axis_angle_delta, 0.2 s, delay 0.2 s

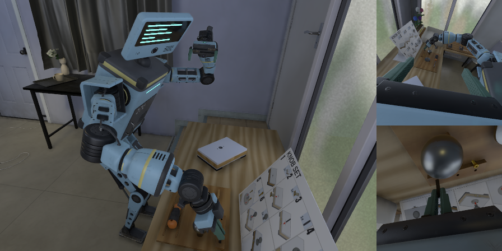R 635 -534 62, 50 2 -87, -3 100 0, 7. L 411 40 491, 14 -92 -38, -99 -16 3, 110. Base. Camera 650 -1007 692, -24 85 -47, 96 29 3

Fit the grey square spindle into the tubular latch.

right position: -0.4 2.8 5.1; rotation: 0.00 -0.02 1.00 2.9; gripper: 0.0
base: 0.0 0.0 0.0
